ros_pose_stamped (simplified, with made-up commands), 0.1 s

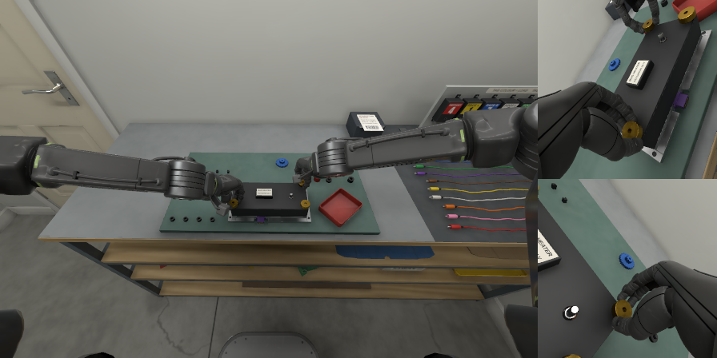R 531 -101 90, -1 -1 -100, 97 26 -1, 19, tips 12 24 104, 20 54 106, 5 55 105, -8 34 49, -18 34 44. L 456 98 90, -2 2 -100, -85 52 2, 18, tips 12 -24 104, 20 -54 105, 4 -55 106, -8 -34 50, -17 -34 45. Base. Head 0 49. Camera 133 0 560, 66 0 -75, 0 -100 0
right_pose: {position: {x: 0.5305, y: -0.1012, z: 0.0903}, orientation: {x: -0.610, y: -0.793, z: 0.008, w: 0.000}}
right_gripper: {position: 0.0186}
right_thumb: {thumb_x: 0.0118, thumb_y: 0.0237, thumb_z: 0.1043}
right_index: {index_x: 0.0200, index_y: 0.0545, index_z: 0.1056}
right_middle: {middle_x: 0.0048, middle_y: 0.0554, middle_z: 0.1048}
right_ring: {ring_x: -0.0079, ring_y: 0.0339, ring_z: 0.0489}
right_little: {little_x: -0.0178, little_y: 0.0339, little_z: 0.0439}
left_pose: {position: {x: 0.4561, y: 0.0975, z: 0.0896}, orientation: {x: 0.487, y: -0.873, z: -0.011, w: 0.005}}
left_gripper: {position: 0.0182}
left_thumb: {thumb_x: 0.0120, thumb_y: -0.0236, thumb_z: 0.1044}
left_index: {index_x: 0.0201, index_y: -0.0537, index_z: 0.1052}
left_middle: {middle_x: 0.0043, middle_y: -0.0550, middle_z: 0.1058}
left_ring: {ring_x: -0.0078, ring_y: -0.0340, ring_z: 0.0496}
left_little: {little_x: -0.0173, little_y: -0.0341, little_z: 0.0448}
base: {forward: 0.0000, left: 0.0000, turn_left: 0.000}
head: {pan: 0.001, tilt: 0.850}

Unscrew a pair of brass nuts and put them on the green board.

right_pose: {position: {x: 0.5301, y: -0.1020, z: 0.0904}, orientation: {x: -0.402, y: -0.916, z: 0.003, w: 0.000}}
right_gripper: {position: 0.0036}
right_thumb: {thumb_x: 0.0138, thumb_y: 0.0362, thumb_z: 0.1008}
right_index: {index_x: 0.0189, index_y: 0.0474, index_z: 0.1040}
right_middle: {middle_x: 0.0048, middle_y: 0.0509, middle_z: 0.1033}
right_ring: {ring_x: -0.0084, ring_y: 0.0347, ring_z: 0.0479}
right_little: {little_x: -0.0178, little_y: 0.0348, little_z: 0.0428}
left_pose: {position: {x: 0.4576, y: 0.0972, z: 0.0910}, orientation: {x: 0.696, y: -0.718, z: -0.003, w: -0.001}}
left_gripper: {position: 0.0033}
left_thumb: {thumb_x: 0.0143, thumb_y: -0.0385, thumb_z: 0.1001}
left_index: {index_x: 0.0184, index_y: -0.0474, index_z: 0.1029}
left_middle: {middle_x: 0.0049, middle_y: -0.0451, middle_z: 0.1020}
left_ring: {ring_x: -0.0083, ring_y: -0.0345, ring_z: 0.0486}
left_little: {little_x: -0.0171, little_y: -0.0341, little_z: 0.0437}
base: {forward: -0.0002, left: -0.0001, turn_left: 0.000}
head: {pan: 0.000, tilt: 0.850}
